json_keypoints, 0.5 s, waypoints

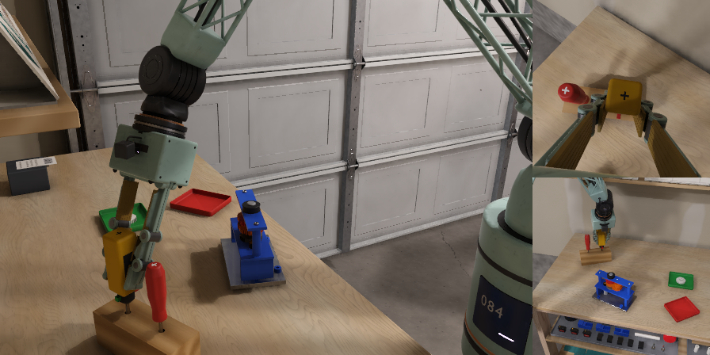R 808 -235 1014, 38 19 -91, 45 -89 0, 41. Camera 932 542 1482, -42 -83 -37, -89 45 0
{"arm": {"points": [763.0, -258.0, 1122.7, 794.1, -207.5, 1014.0, 821.9, -262.0, 1013.9]}}

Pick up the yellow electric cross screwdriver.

{"arm": {"points": [762.9, -258.0, 1135.2, 796.2, -211.8, 1026.5, 819.6, -257.7, 1026.4]}}
